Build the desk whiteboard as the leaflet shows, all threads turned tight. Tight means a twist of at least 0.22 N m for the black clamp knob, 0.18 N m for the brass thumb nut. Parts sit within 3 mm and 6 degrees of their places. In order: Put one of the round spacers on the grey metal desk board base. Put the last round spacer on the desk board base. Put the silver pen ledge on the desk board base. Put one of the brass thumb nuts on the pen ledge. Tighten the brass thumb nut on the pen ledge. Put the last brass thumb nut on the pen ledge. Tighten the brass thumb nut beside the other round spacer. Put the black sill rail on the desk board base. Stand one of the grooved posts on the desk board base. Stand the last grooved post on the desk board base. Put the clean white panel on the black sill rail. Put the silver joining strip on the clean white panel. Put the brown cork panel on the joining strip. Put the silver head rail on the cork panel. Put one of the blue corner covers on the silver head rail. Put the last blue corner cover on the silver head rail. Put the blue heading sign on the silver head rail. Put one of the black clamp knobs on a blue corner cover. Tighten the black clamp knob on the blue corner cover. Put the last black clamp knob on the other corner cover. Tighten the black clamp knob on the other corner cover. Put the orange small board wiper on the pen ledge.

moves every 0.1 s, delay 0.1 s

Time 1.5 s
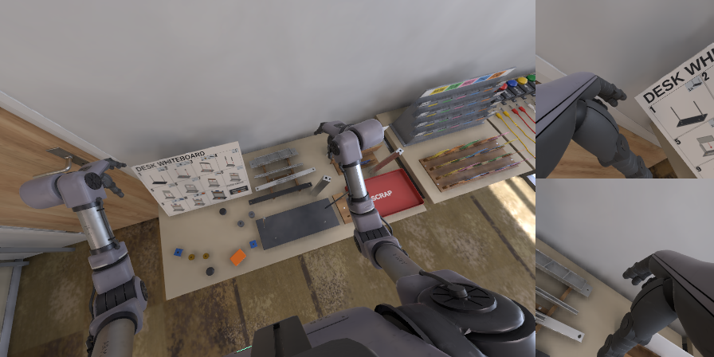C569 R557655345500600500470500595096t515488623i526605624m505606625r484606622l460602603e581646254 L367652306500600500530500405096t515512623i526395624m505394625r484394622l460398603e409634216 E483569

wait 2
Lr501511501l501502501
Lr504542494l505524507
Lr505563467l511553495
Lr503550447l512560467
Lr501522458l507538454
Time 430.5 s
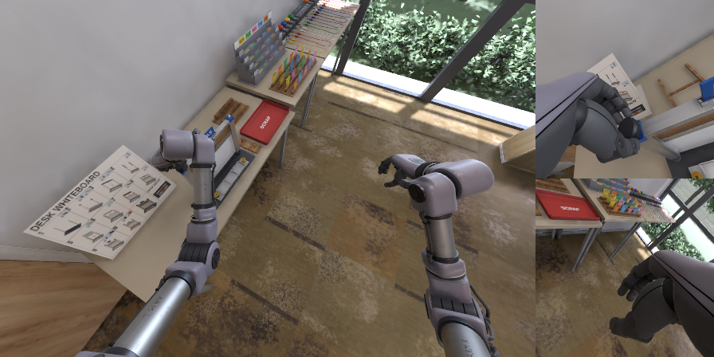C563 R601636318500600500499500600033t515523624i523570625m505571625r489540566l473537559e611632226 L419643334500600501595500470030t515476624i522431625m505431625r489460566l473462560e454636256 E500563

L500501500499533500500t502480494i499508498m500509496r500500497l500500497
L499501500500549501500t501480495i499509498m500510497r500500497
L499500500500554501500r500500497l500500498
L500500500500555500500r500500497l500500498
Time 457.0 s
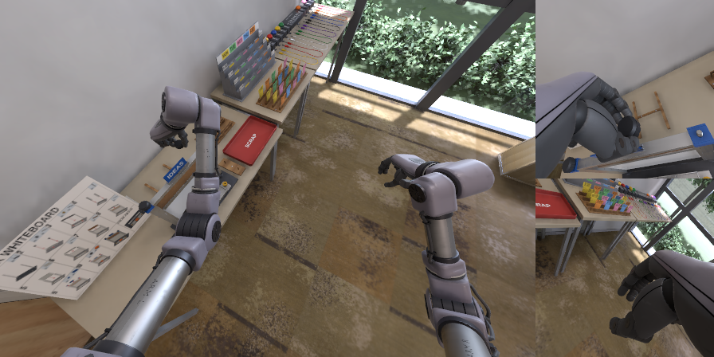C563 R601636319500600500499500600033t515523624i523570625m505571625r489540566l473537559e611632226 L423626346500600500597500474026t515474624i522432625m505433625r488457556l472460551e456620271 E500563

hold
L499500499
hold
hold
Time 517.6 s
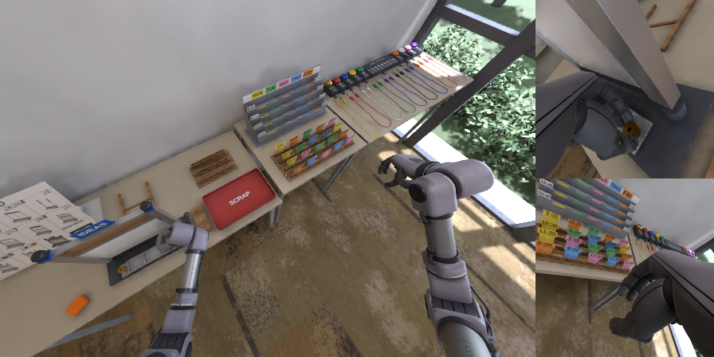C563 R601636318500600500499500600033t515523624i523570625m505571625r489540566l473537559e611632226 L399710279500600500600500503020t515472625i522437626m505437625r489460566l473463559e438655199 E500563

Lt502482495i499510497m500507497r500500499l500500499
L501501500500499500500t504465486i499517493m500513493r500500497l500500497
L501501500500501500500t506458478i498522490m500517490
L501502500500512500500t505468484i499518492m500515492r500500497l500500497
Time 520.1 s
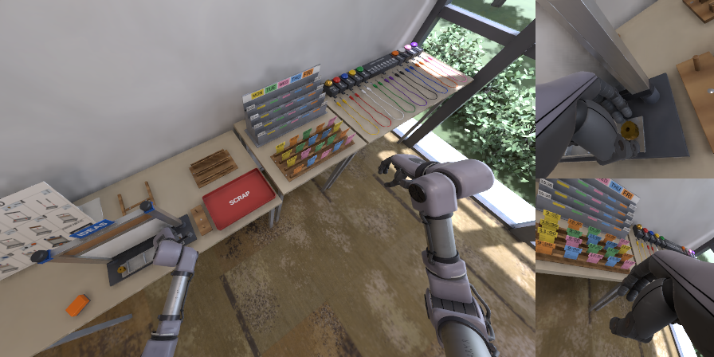C563 R600636318500600500499500600033t515523624i523570625m505571625r489540566l473537559e611632226 L399710279500600500579500439034t514479624i523430625m505429625r489460566l473463559e430652183 E500563

L499500499500480500500t501496500i500501500
L499500499500463500500t501490498i500505499m500504499r500500498l500500498
L500500501500456500500t501498500i500501500m500501500r500500501l500500499
L500500501500457500500t500502500r500500501l500500501
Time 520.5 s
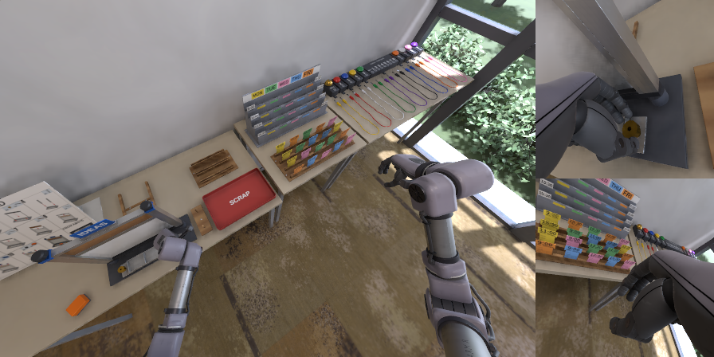C563 R601636318500600500499500600033t515523624i523570625m505571625r489540566l473537559e611632226 L399711278500600500593500463026t515473624i522432625m505431625r489460565l473463559e434654188 E500563

L499499501499474501500t500504501r500500501l500500501
L499499500499490501500
Lt500501500
Lt500498500i500501500m500501500
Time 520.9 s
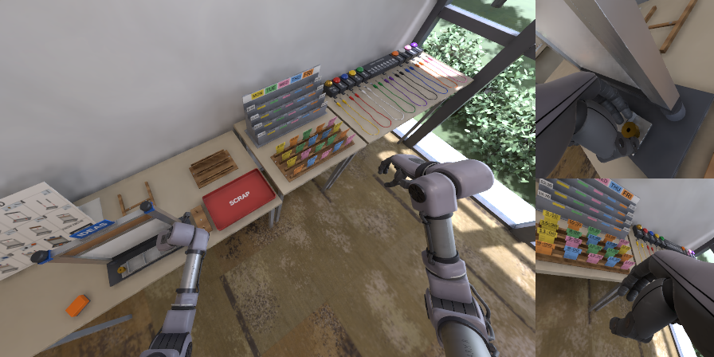C563 R601636318500600500499500600033t515523624i523570625m505571625r489540566l473537559e611632226 L399710279500600500600500504028t515475624i522432625m505432625r489460566l473463560e438655199 E500563

Lt500494500i500505500m500505500
L500500500t500491500i499508500m500508500
Lt500495500i500505500m500504500
Lt500501500i500505500m500505500
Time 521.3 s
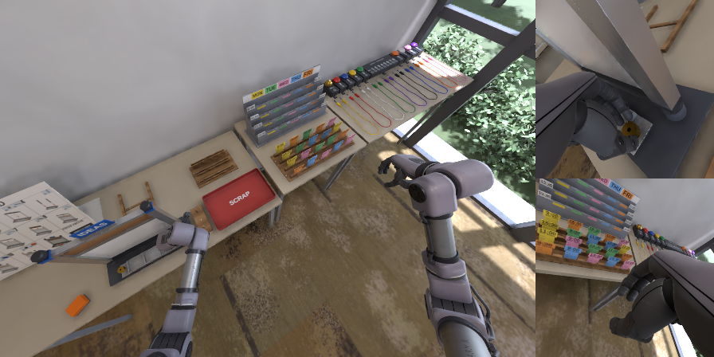C563 R601636318500600500499500600033t515523624i523570625m505571625r489540566l473537559e611632226 L399710279500600500600500504020t515471625i522436625m505436625r489460566l473463559e438655199 E500563

Lt501490497i500505498m500503498
Lt503473490i499512496m500511495r500500497l500500498
Lt505462483i499517493m500514492
L500501500500502500500t504470488i499513495m500511495r500500497l500500497
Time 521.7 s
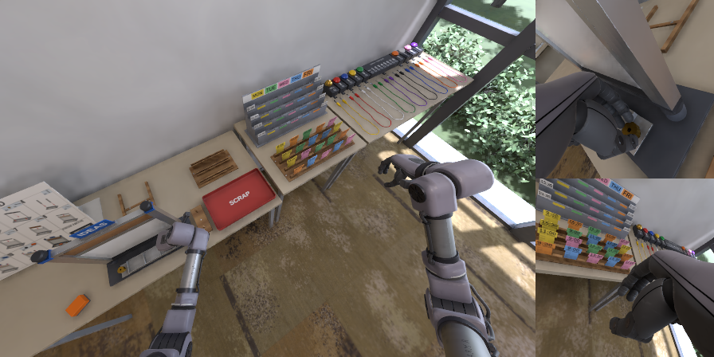C563 R601636318500600500499500600033t515523624i523570625m505571625r489540566l473537559e611632226 L399710279500600500600500504015t515469624i522439625m505439624r489460565l473463559e438655199 E500563

L500502500500512500500t503476490r500500497
L500502500500522500500t503475489m500512494r500500497l500500498
L500502500500526500500t502474488i499512495m500512494r500500497l500500498
L500503501500527500500m500512494r500499497l500500498
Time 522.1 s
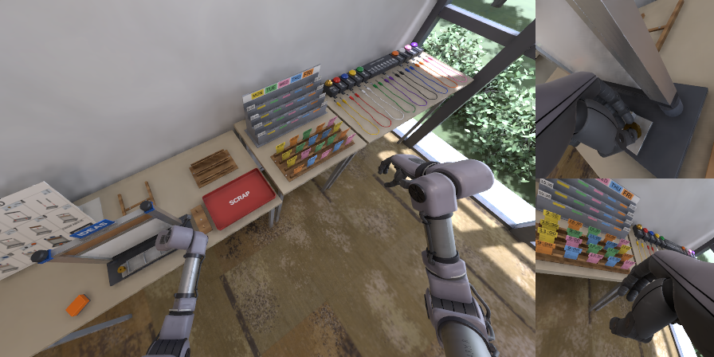C563 R601636318500600500499500600033t515523624i523570625m505571625r489540566l473537559e611632226 L399710279500600500599500488009t518464623i522441624m505440624r489460561l473463556e437655194 E500563

L500503501500527500500t500472487i499513495m500512494l500499498
L501503502500526500500r500499498l500499498
L501503502500525500500t499474487i499512495r500499498l500499498
L502503503500523500500t497475489i499511496m500509495
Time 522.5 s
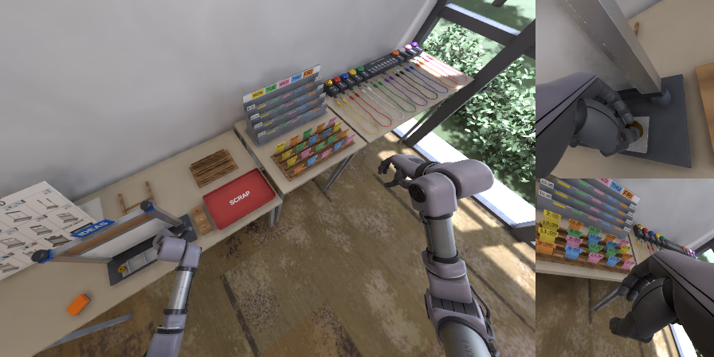C563 R600636318500600500499500600033t515523624i523570625m505571625r489540566l473537559e611632226 L398710278500600500587500451007t522464623i522441624m505442624r488459558l473462553e432653185 E500563

L502503503500515500500t496476489i499511496m500508495r500499499l500499499
L503503503t495477490i499510496m500506496r500499499l500499499
Lt494478491i499510497
Lt494479491l500499499
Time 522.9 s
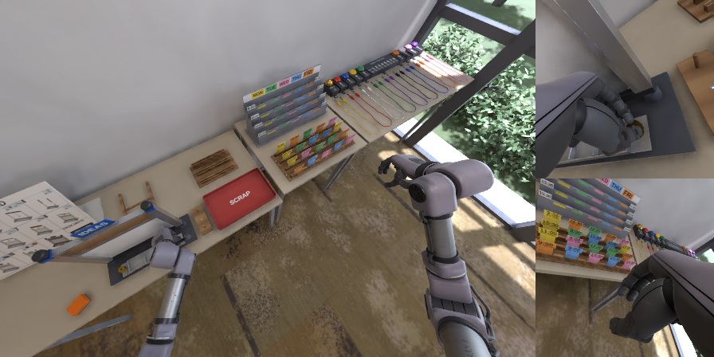C563 R600636318500600500499500600033t515523624i523570625m505571625r489540566l473537559e611632226 L398710278499600500575500434007t525464623i522441624m505444623r488457556l472460551e428651181 E500563

Lt496480492i499509497m500505497
L504503504500499499500t495486495i500504499m500501499r500501502l500500501
L505504504500497499500t494501499i500496500m500493501r500501505l501502505
L505504504501497499500t493511501i501490501m500487502r500503507
L504503504501497499500t493513501i501489501m500486502r500502508l500501505
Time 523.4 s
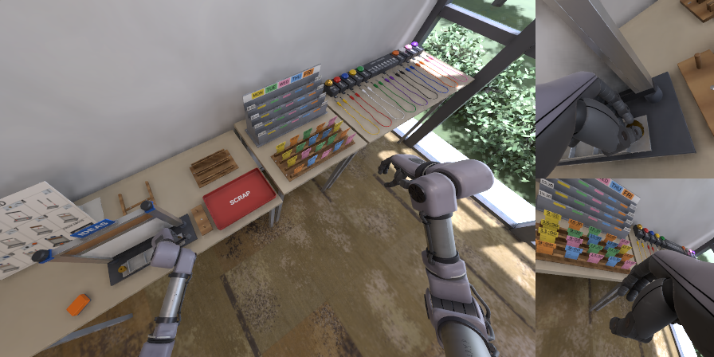C563 R600636318500600500499500600033t515523624i523570625m505571625r489540566l473537559e611632226 L398710278499600500577500436008t524464623i522441624m505443623r488458558l472461553e428651182 E500563

Lt491515502i501488502m500485503l500501505
Lt494508501i500495501m500495501
Lt498501500i500499500m500500501
Li500501500m500502500
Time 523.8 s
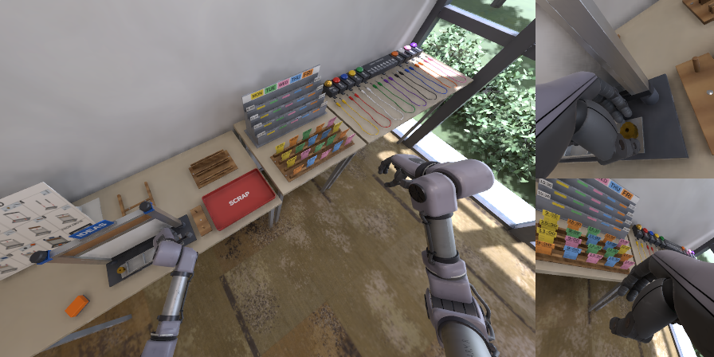C563 R601636318500600500499500600033t515523624i523570625m505571625r489540566l473537559e611632226 L399710279500600501579500439035t514478624i523429625m505428625r489460566l473463559e429652183 E500563

L501499501
L501492501t501499500i500501500
L501483500t501502500i500498500m500498500
L503473498500503500500t500505500i501494500m500494500
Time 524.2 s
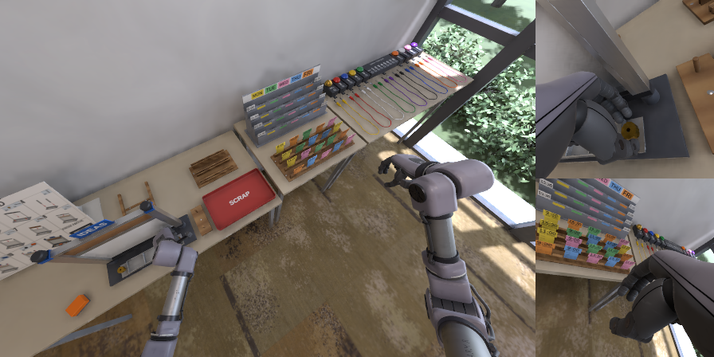C563 R601636318500600500499500600033t515523624i523570625m505571625r489540566l473537559e611632226 L399709279500600500579500439032t515477624i523430625m505430626r489460566l473463560e429652182 E500563

L508467497500507500500t500509500i501491500m500491500
L516462495499512500500t500510500i501490500m500489500
L522458495499517500500t500511500i501490500m500489500
L524458495500519500500t500511500i501489500m500489500
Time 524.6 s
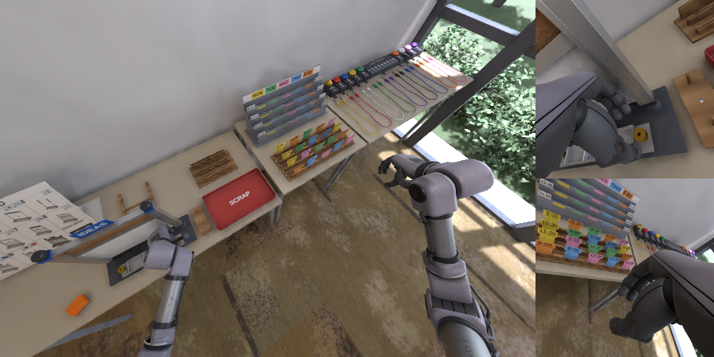C563 R601636318500600500499500600033t515523624i523570625m505571625r489540566l473537559e611632226 L403695278500600500572500431049t515485624i523421625m505421626r489460566l473463560e428651179 E500563

L524458497500519500500t500511500i501490500m500490500
L524458502499519501500t500507500
L525456510500519502500
L522458520500517502500
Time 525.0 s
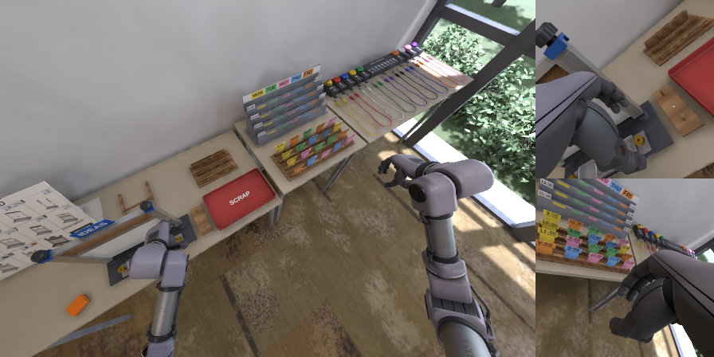C563 R601636318500600500499500600033t515523624i523570625m505571625r489540566l473537559e611632226 L414676277499600500549501413074t515498624i525409625m505408626r489460566l473463560e431651177 E500563

L519461525499515503500
L513470524499511503500
L508480520500507502500
L505483520500506502500
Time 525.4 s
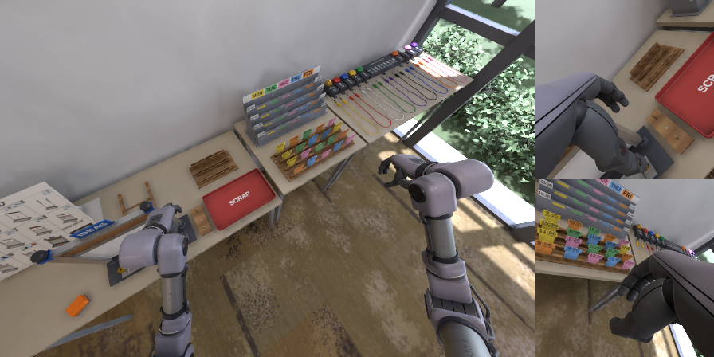C563 R601636318500600500499500600033t515523624i523570625m505571625r489540566l473537559e611632226 L422660286494600500529502404076t515499624i525408625m505407626r489460566l473463560e441655195 E500563

L503481524500506503500
L498475532500508504500
L491469537500511504500
L479467537500511504500
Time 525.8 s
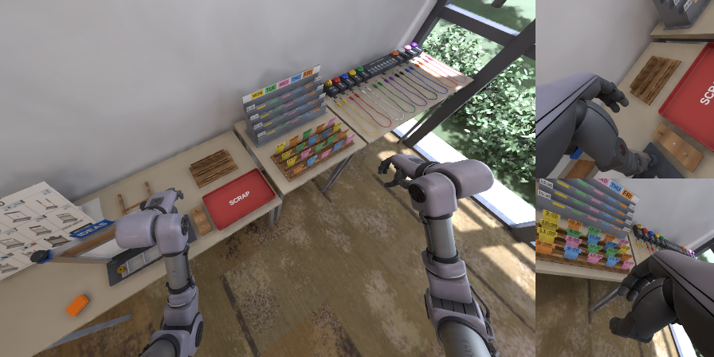C563 R601636318500600500499500600033t515523624i523570625m505571625r489540566l473537559e611632226 L423651297490599501518503402076t515499624i525408625m505407626r489460566l473463560e442655213 E500563

L469471533500510503500
L462474528501509503500
L462478523501508502500
L471484517501506501500
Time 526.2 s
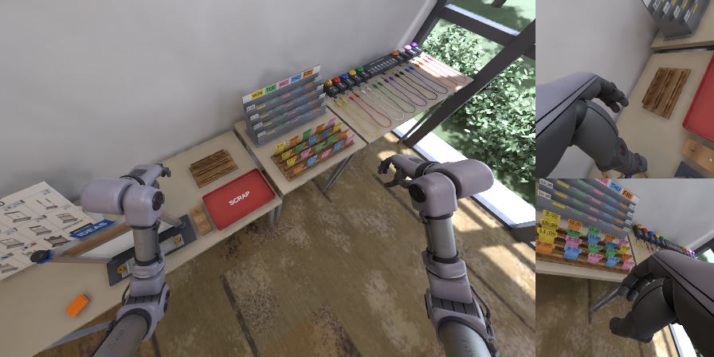C563 R601636318500600500499500600033t515523624i523570625m505571625r489540566l473537559e611632226 L410637312484599503502503400076t515499624i525408625m505407626r489460566l473463560e415646228 E500563

L481490511501504500500
L491496505
hold
hold
